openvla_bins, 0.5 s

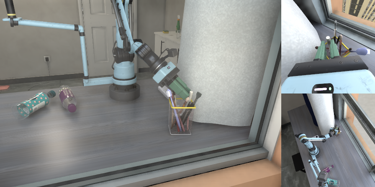R 161 0 780, 70 71 -6, -49 41 -77, 17. Camera 460, 0 -92 -40

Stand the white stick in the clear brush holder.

115 93 120 130 126 132 61
